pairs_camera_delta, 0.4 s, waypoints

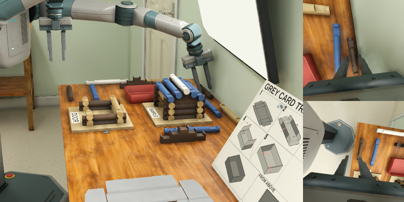R -392 -181 1837, -2 94 33, 97 -6 22, 40. L 237 -58 1970, 27 89 37, 94 -32 9, 37. Base. Camera 620, 2 -94 -33

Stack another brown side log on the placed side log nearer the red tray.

R: position x=+0 y=+0 z=+0 rotation rx=+0.1 ry=+0.0 rz=+0.0 | L: position x=+3 y=+7 z=+4 rotation rx=+0.0 ry=+0.1 rz=-0.4 | base forward=+0 left=+0 turn_left=+0.0
